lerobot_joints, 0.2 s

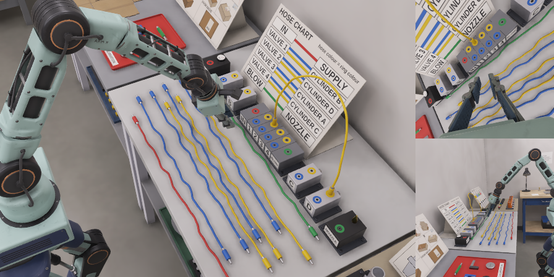R joints -9 28 -7 108 23 19 9, 620 52 120, 45 10 -89, -37 -89 -28, 24. Torso joints 376. Base. Camera 149 -757 1121, 29 58 -76, 90 -44 0
{"j1.pos": -8.7, "j2.pos": 27.5, "j3.pos": -6.9, "j4.pos": 108.2, "j5.pos": 22.6, "j6.pos": 18.9, "j7.pos": 9.4, "grip.pos": 18, "t1.pos": 375.9, "forward.pos": 0.0, "left.pos": 0.0, "turn_left.pos": 0.0}

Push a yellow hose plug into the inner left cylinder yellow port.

{"j1.pos": -9.7, "j2.pos": 28.6, "j3.pos": -8.3, "j4.pos": 104.7, "j5.pos": 25.1, "j6.pos": 26.8, "j7.pos": 15.6, "grip.pos": 18, "t1.pos": 376.0, "forward.pos": 0.0, "left.pos": 0.0, "turn_left.pos": 0.0}
